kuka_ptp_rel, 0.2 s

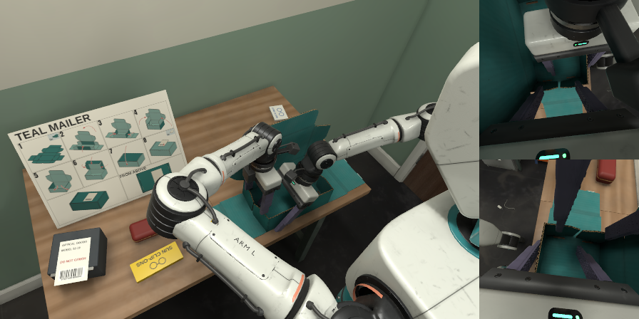R joints 78 17 -101 93 84 -49 -16, 420 93 18, 1 48 -88, 100 3 3, 90. L joints 102 31 -113 99 98 -71 -24, 456 129 86, 0 0 -100, -100 -2 0, 82. Torso joints 363. Base. Camera 44 428 890, 54 -31 -78, -45 -89 4

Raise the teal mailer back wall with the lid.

R: PTP_REL {A1 1.23, A2 0.38, A3 0.83, A4 1.43, A5 0.41, A6 -1.15, A7 1.00}
R: GRIP(90.3)
L: PTP_REL {A1 0.12, A2 0.00, A3 0.00, A4 0.24, A5 -0.06, A6 -0.03, A7 0.24}
L: GRIP(80.2)
